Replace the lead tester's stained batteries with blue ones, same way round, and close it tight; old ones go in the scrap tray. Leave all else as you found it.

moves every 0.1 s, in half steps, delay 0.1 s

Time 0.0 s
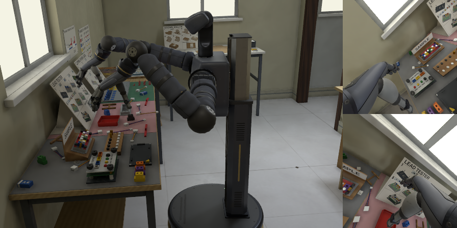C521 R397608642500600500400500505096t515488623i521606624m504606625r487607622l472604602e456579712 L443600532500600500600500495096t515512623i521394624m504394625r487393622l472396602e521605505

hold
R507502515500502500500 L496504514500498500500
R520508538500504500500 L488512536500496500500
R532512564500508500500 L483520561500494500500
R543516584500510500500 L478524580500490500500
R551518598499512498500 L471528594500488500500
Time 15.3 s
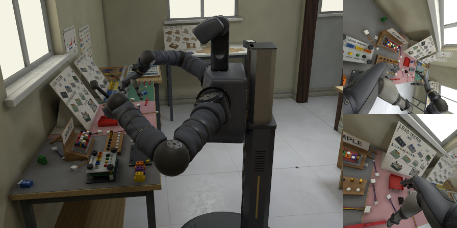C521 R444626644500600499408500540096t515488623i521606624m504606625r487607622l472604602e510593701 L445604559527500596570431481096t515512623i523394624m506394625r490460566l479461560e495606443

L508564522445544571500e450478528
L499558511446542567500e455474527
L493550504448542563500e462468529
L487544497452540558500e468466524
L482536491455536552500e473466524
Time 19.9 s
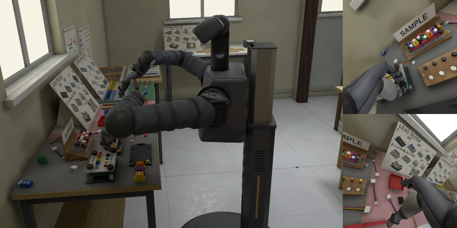C521 R444626644500600499408500540096t515488623i521606624m504606625r487607622l472604602e510592701 L435651554500600501595499532017t514470624i524439625m506438625r490460560l479460554e458595478

L500500500496390498500e478416609
L500500500499388498500e488440593
L499500498500388500500t503489497r500499499l500499498
L502500499500390500500e488514546
L502502499500390500500t503493499i499503500m500504499r499499499l500499499
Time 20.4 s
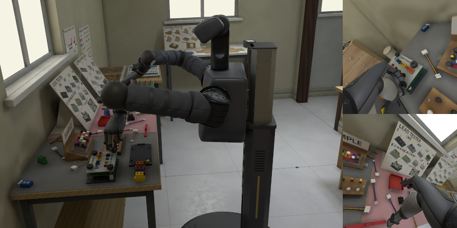C521 R444626644500600499408500540096t515488623i521606624m504606625r487607622l472604602e510592701 L435651554499600500519500598016t514469624i524440625m506438625r490459557l478459551e452581503

L500502500502390499500t502494499i499502499r499499501l500500501
L500504500502388499500
L500504500502388499500t501495499i500503499r500500502l501501502e497522490
L500504500502390499500
L500504500502390499500
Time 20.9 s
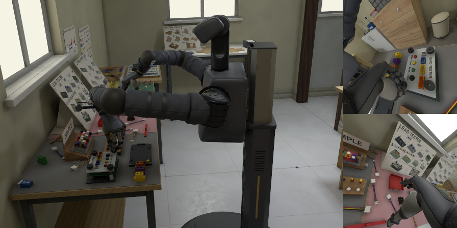C521 R444626644500600499408500540096t515488623i521606624m504606625r487607622l472604602e510592701 L435651554499600499424500565015t516469624i524440625m507438625r490458558l478459553e451587506

L499504498503388500500
L499506498503388500500e517506429
L499506498503388500500
L499504498503388500500
L499506498503390500500
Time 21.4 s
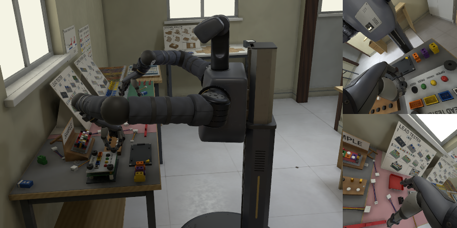C521 R444626644500600499408500540096t515488623i521606624m504606625r487607622l472604602e510592701 L435651554500600499403499477015t515469624i524440625m507439625r490458559l479459553e454589490

L499506498501390502500e549488411
L499506498501388502500
L499506498503390500500
L500506497504396502500i499501500r500500501l500500501
L500504497503426503500t501497500i500501500m500501500
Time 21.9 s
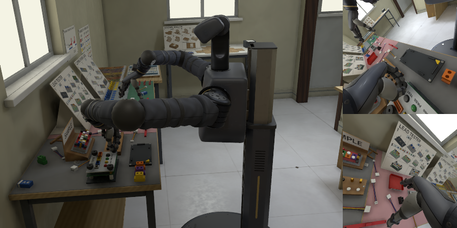C521 R444626644500600499408500540096t515488623i521606624m504606625r487607622l472604602e510592701 L435651554500600499480499402015t515469624i524440625m507439625r490458559l479459553e466586468

L500504500501468502500t500501500i500500499m500501500r500500499l500500499
L500506500t500502500i500499500m500499500r500500499l500500499
L499506498501502502500t500503500i500497500m500497500
L500504497501530502500t501504500i500495501m500495500
L500502497500570500500t500505500i500493500m500494500r500500502l500500502
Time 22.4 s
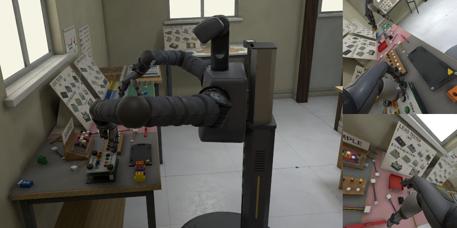C521 R444626644500600499408500540096t515488623i521606624m504606625r487607622l472604602e510592701 L435651554500600500500500400020t515472624i524438625m507436625r490458559l478459553e471582464

L497500500500594500500t500503500i500494500r500502503l501501504
L497496503500606500500t500501500i500497500r500502504
L500496503500610500500r500502503l500500503
L501498502500610500500r500500502l500500502
L500500500500610500500r500500502l500500502
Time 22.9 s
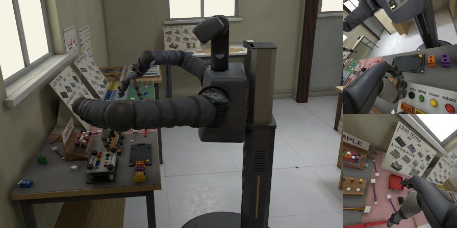C521 R444626644500600499408500540096t515488623i521606624m504606625r487607622l472604602e510592701 L435651554500600500427500432029t515475624i524432625m507431625r490460563l479460557e460590477

L500500500498612501500r500500502
L500500500498612501500r500500502e473492584
L500500500498610501500e482472579
L498500501498610501500r500499501l500501501e495440576
L500498500497610503500e506424570
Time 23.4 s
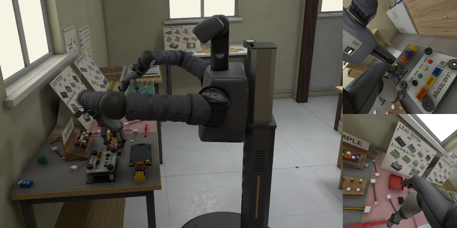C521 R444626644500600499408500540096t515488623i521606624m504606625r487607622l472604602e510592701 L435651554500600501408500539029t515475624i524432625m507431625r490460566l478460559e451588499

L499498498497610503500e511438551
L499500498498610501500l501500500
L499500498500610500500
L500500500500610500500e511470494
L500500500498610501500
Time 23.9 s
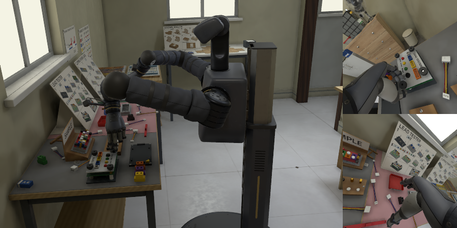C521 R444626644500600499408500540096t515488623i521606624m504606625r487607622l472604602e510593701 L435651554500600501488499599029t515475624i524432625m507431625r490460566l479461560e453575510

L502498499498610501500
L502498499500608500500
L500500500500608500500
L500500500500610500500
L502500499500610500500
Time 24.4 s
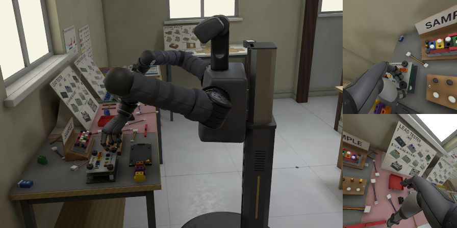C521 R444626644500600499408500540096t515488623i521606624m504606625r487607622l472604602e510592701 L435651554500600500580500560029t515475624i524432625m507431625r490460566l479461560e457569499

L502500499500608500500
L500502500500608500500
L499502498500608500500t500495500i500505500m500504500
L499502498502602499500e549520418
L499502498503586500500t500495500i500505500m500504500e541500449
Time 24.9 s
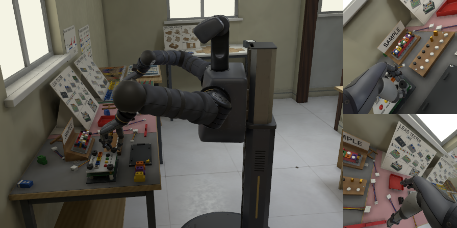C521 R444626644500600499408500540096t515488623i521606624m504606625r487607622l472604602e510592701 L435651554500600499596500472027t515474624i524433625m507432625r490460566l479461560e468573472

L497502500503548500500t500496500i500502500m500504500
L497500500t500499500m499500500e507508489
Lt500494498i499503499m500501499r500500499l500500499
Lt501490497i499505499m500503499r500500497l500500497
Lm500503499l501500497
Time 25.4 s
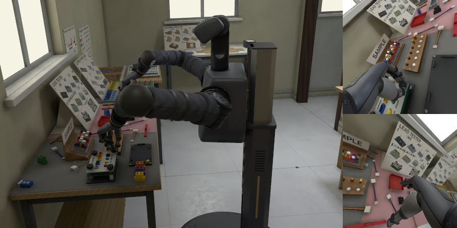C521 R444626644500600499408500540096t515488623i521606624m504606625r487607622l472604602e510593701 L435651554500600500577500436019t515470625i524437626m506436625r490460566l479461559e473574465

L500500500500498500500i499505499m500504499r500500497
Lt500493498m500503499r500500497l501499497
hold
L499502498500490500500r500500497l500500498
L500502500500454500500i499504499r500500497l500500498e478532508
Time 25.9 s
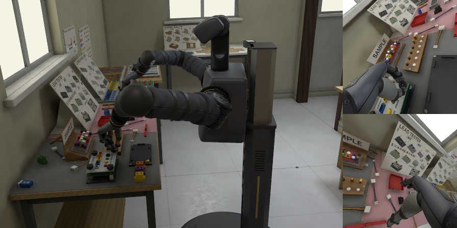C521 R444626644500600499408500540096t515488623i521606624m504606625r487607622l472604602e510592701 L435651554500600500578500437017t515469624i524438626m506436625r490460561l479460555e473574465

L500500500500418500500e458536531
L499502498500398500500t501491498i499505498m500504499r500499498l500499498
L497502500500390500500t501490498i499506498
R500500500 L499500498500388500500t501489497r500499498
L500500497498390501500l500499499e457482608
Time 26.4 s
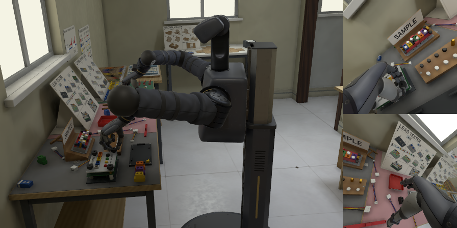C521 R444626644500600499408500540096t515488623i521606624m504606625r487607622l472604602e510592701 L435651554500600501600500506017t514469624i524438625m506437625r490459558l479459552e462578478

L499502498497390500500r499499499
L499502498499390498500
L500502497500390500500
L500502497500390500500t502489497r500498499
R500498500 L500502500500390500500
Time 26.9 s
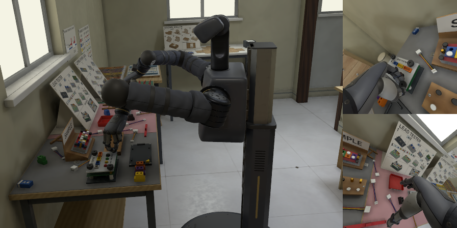C521 R444626644500600499408500540096t515488623i521606624m504606625r487607622l472604602e510592701 L435651554499600500545500589017t514469624i524438625m506437625r490458557l478458551e453579501

L500502500500390500500
L502502499500390500500
L500502497502390499500
L500502497502390499500
R502500499 L502502499503390500500e503510469
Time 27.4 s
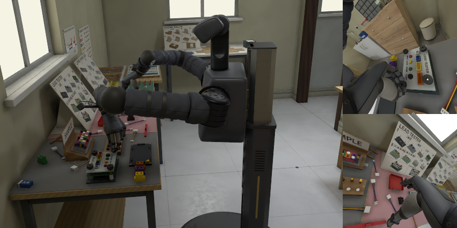C521 R444626644500600499408500540096t515488623i521606624m504606625r487607622l472604602e510592701 L435651554500600499437500578017t515469624i524438625m506437625r490457556l478458551e451587507

L502502499501390502500
L502502499501390502500
L500502500503390500500
L500502500503390500500
L500502500503390500500
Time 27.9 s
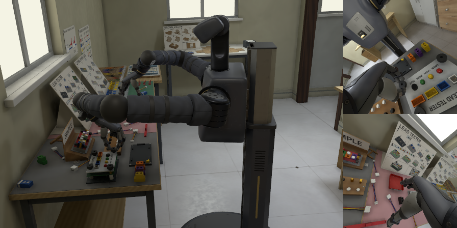C521 R444626644500600499408500540096t515488623i521606624m504606625r487607622l472604602e510592701 L435651554500600499401500485017t515469624i524438625m506437625r490457556l478458551e453589494

L500502500501390502500
L500502500501388502500e552484409
L500502500501388502500
L500502500501394502500
L500502500503400500500t502490498i499504499
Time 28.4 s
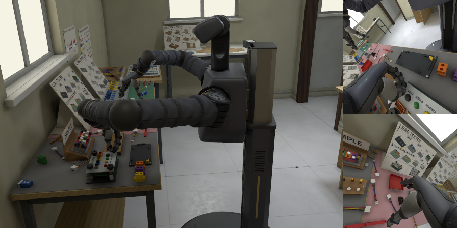C521 R444626644500600499408500540096t515488623i521606624m504606625r487607622l472604602e510592701 L435651554500600498463499407017t514469624i524438625m506437625r490457556l478458551e464587471

L500500500504430502500t501496499i500502499m500502499
L500500500501472502500t500501500i500499500m500499500
Lt500502500i500498500m500498500
L498502501500504500500t500503500i500497500m500497500
L500500500500534500500t500503500i500496500m500496500
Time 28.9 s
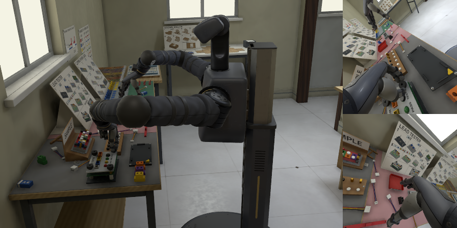C521 R444626644500600499408500540096t515488623i521606624m504606625r487607622l472604602e510592701 L435651554500600500503500400021t514471624i524436625m506436625r490457556l478458551e471581464

L500498500500572500500t500503500
L500498500500596500500t501502500i500497500r500501502l500501502
L498498501500606500500r500502506l500502505
L498496501500610500500r500501504l500501504
L501498502499610498500r500503504
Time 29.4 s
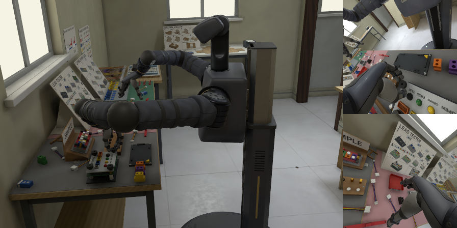C521 R444626644500600499408500540096t515488623i521606624m504606625r487607622l472604602e510592701 L435651554499600500433500426028t515474624i524432625m506432625r490458560l478460554e462589473

L500500500497610500500r500502504l500500502
L500500500498610501500
L500498500498610501500i499500500e475490583
L500500500497612500500r500500502l501500502e485468580
L500500500496612501500e495440579
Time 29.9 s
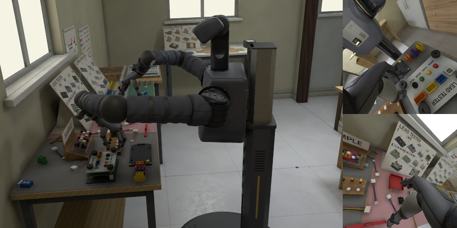C521 R444626644500600499408500540096t515488623i521606624m504606625r487607622l472604602e510592701 L435651554500600501401500510028t515475624i524432625m506432625r490460564l478460557e452590496

L500498500497610503500r500499501e505432566
L499498498498610501500r500499501l500501501e511438548
L500498497498610501500
L500498497498610501500
L500500500498610501500e509474492
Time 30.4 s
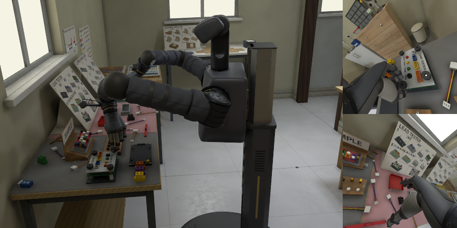C521 R444626644500600499408500540096t515488623i521606624m504606625r487607622l472604602e510592701 L435651554500600500470500595028t515475624i523432625m506432625r490460566l478461559e453576510

L500500500500608500500
L500500500499608498500
L500498500500610500500
L500500500500610500500
L502500499500608500500
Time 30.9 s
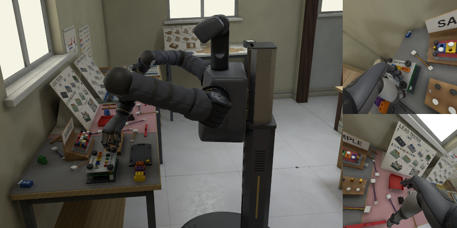C521 R444626644500600499408500540096t515488623i521606624m504606625r487607622l472604602e510592701 L435651554500600500559500581028t515475624i523432625m506432625r490460566l478461559e456570502

L502502499500608500500
L500502500500610500500t500495500i500504500m500504500
L500504500500610500500
L499502498501582502500t500495500i500505500m500504500e541516420
L499500498503536500500t500496500i500505500m500504500
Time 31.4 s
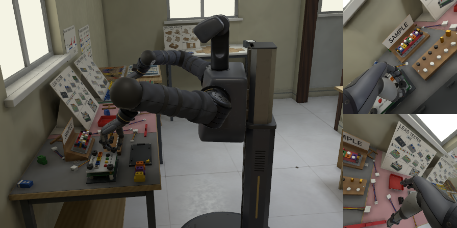C521 R444626644500600499408500540096t515488623i521606624m504606625r487607622l472604602e510592701 L435651554500600499598500482021t515471624i523435625m506435625r490460566l478461559e465572477

L500500500t500497499i500501500m500501500r500500499
Lt500492498i500502499m500502499r500500497l501499498
Lt500489496i499503498m500503498
Lm500504498r500500497l501499497
Lt500489497i499505499m500506498r500500497
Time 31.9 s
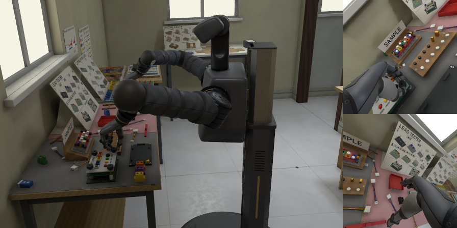C521 R444626644500600499408500540096t515488623i521606624m504606625r487607622l472604602e510592701 L435651554500600500596500474018t515469624i523437625m506436625r490460564l479460557e468573472

L497500500500474500500r500500497l500500498
L497500500500430500500i500505499r500500497l500500498
L499500498500400500500r500500497l500500498e455484596
L499500498498390501500
L499500498498390501500i499503499r500499497l500499498
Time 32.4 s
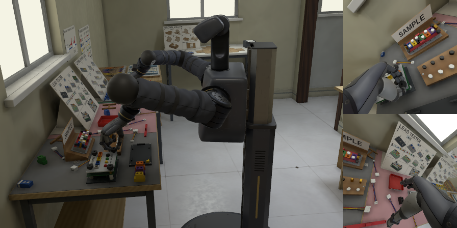C521 R444626644500600499408500540096t515488623i521606624m504606625r487607622l472604602e510592701 L435651554500600500596500528017t515470624i524438625m507437625r490460559l479460554e462571484

L499500498500390500500e470510587
L500502497500390500500
L500502497499390498500t502488497r499499499l500499498e485508564
L500500497500390497500e493496558
L500500500500388500500
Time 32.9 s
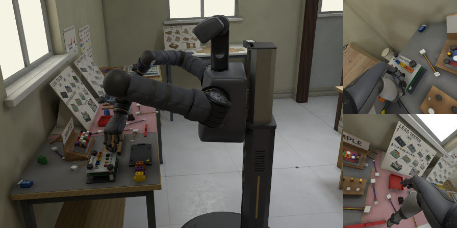C521 R444626644500600499408500540096t515488623i521606624m504606625r487607622l472604602e510592701 L435651554500600500524500597017t515470624i523438625m507437625r490458557l478458551e455573506

L500500500500388500500r500498499
L500502497502390499500e491524502
L500502497503392500500
L502500499501392502500
L502500499500390500500
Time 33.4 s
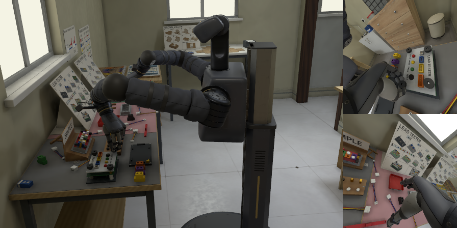C521 R444626644500600499408500540096t515488623i521606624m504606625r487607622l472604602e510592701 L435651554499600500428500569017t515469624i523438625m507437625r490457556l478458550e453577510

L502502499502390499500
L502502499503390500500
L502500499501390502500
L502500499501390502500
L500502500501390502500
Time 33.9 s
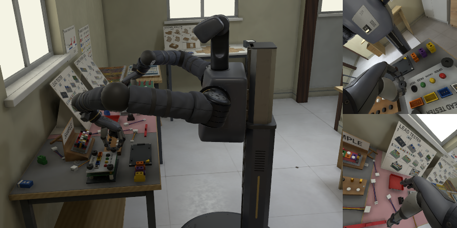C521 R444626644500600499408500540096t515488623i521606624m504606625r487607622l472604602e510592701 L435651554500600499404499473017t515470624i523438625m507437625r490457556l478458550e454580495

L500502500503390500500
L500500500503388503500
L502502499501390502500e555484422
L500502500501394502500
L500500500503416500500t500494499i500502500m500503499e541470464
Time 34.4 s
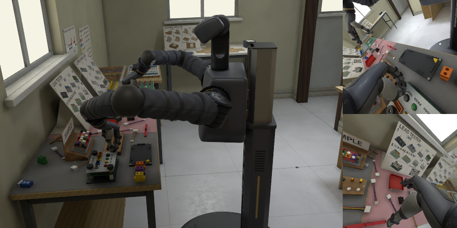C521 R444626644500600499408500540096t515488623i521606624m504606625r487607622l472604602e510592701 L435652554500600499475499403017t515469624i523438625m507437625r490457556l478458550e466577472

L500500500503458500500t500499500i500501500m500501500
Lt500501500i500499500m500499500e503504495
L500502500498502501500t501502500i500497500m500497500
L500500500498524501500t501503500i500495500m500496500e489526499
L500498500500564500500i500497500
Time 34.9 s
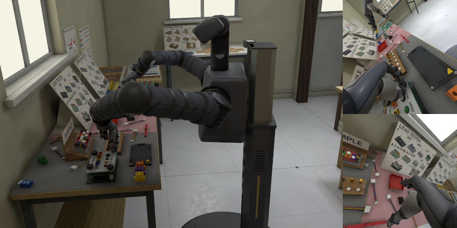C521 R444626644500600499408500540096t515488623i521606624m504606625r487607622l472604602e510592701 L435651554499600499500499400022t515472625i524436625m507434625r490457556l478458550e471573467

L499498498499594498500m500499500
L498498501500606500500t500501500i500499500r500500503l500501501
L500496503500610500500r500502506l501502505
L501498502499610498500i500499500m499499500r500504505l500502504
L501498502499610498500r500502505l501501506e457506592
